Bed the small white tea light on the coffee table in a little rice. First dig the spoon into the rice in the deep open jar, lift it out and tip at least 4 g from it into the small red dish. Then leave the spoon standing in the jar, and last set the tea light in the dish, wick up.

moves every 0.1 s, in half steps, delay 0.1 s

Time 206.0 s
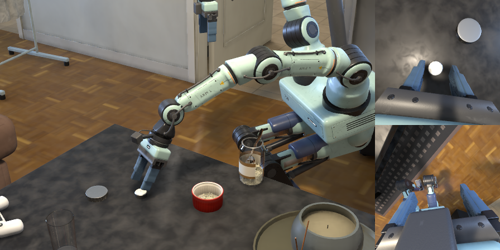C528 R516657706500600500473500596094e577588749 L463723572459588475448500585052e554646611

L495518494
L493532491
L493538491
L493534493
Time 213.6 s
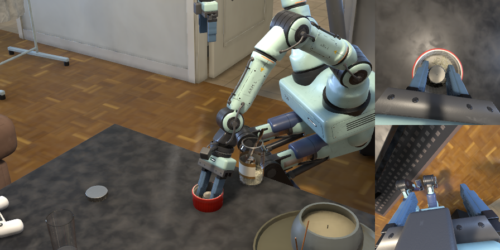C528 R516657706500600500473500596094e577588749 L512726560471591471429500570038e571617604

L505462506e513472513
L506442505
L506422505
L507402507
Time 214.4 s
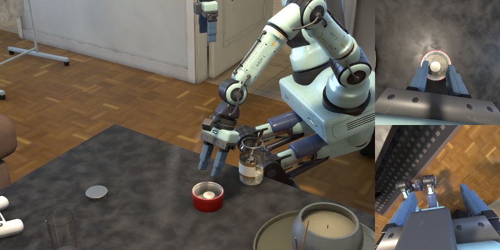C528 R516657707500600500473500596094e577588749 L513704561471591471429500570038e580605607

hold
hold
hold
hold
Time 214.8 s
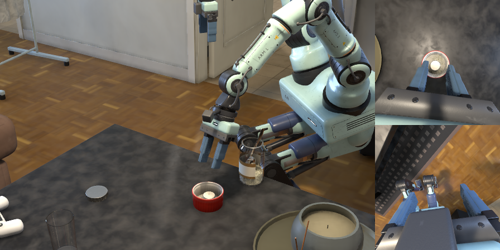C528 R516657706500600500473500596094e577588749 L513699561471591471429500570038e584602608

hold
hold
hold
hold
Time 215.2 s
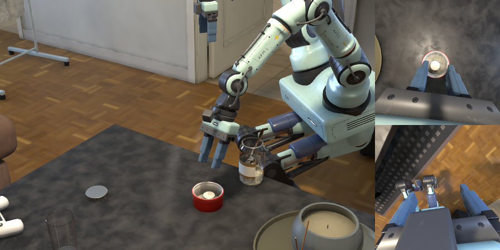C528 R516657707500600500473500596094e577588749 L513699561471591471429500570038e584602608

hold
hold
L497496510502500498506
L494494523504500496519
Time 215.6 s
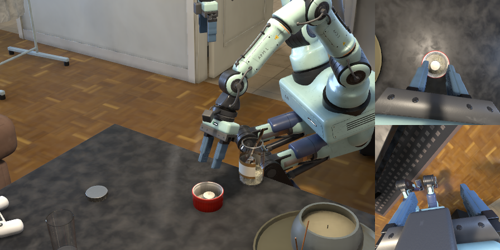C528 R516657707500600500473500596094e577588749 L513699561471591471429500570038e584602608

L488490547505500494500
L484486568507500491518
L478480592511500489500
L475476605513500489513
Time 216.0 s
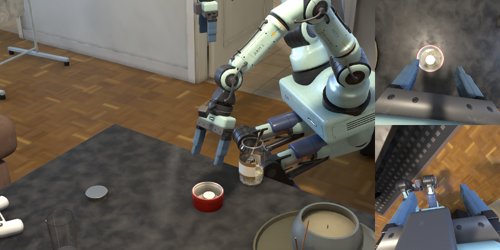C528 R516657706500600500473500596094e577588749 L511698569475593474429500570075e583601609

L475476607513500487500
L478480598513500489506
L483484580509500489500
L487488557507500493500
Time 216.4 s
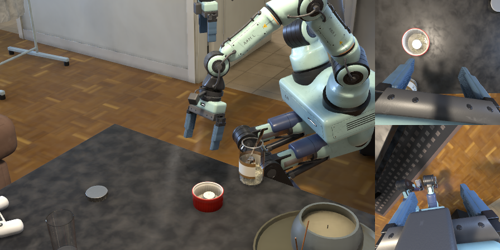C528 R516657706500600500473500596094e577588749 L508694585480596481429500570094e582600613

L493494535
hold
hold
hold
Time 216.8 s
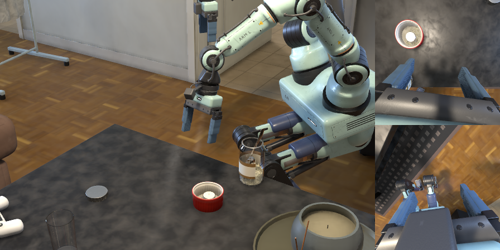C528 R516657707500600500473500596094e577588749 L506693590483597483429500570094e581600615

hold
hold
hold
hold
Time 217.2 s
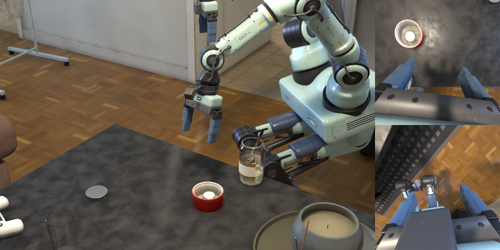C528 R516657707500600500473500596094e577588749 L506693591483597483429500570094e581600615

hold
hold
hold
hold
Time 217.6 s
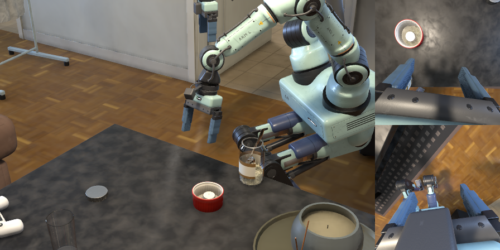C528 R516657707500600500473500596094e577588749 L506693591483597483429500570094e581600615

hold
hold
hold
hold
